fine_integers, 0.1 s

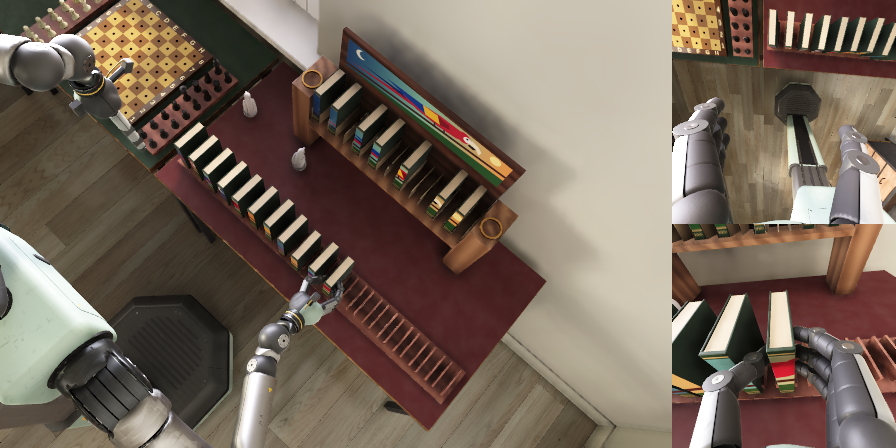R 554 -350 122, 91 0 -42, 0 -100 0, 20, tips 0 -21 144, 23 17 146, 0 17 146, -23 17 146. L 434 189 507, 0 0 -100, 0 -100 0, 126, tips 0 76 145, 23 -74 147, 0 -74 147, -23 -74 147. Base. Camera 302 -487 1552, 26 16 -95, 67 -74 6
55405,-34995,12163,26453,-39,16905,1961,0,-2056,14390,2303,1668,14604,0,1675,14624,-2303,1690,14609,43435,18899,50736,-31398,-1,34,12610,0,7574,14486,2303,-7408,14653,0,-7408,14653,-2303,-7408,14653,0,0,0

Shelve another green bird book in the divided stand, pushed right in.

55603,-35012,14782,26447,-42,16924,452,0,335,13309,2303,422,14149,0,373,14223,-2303,486,14206,43402,18897,50749,-31401,0,29,12610,0,7576,14485,2303,-7410,14652,0,-7410,14652,-2303,-7410,14652,2,-5,0
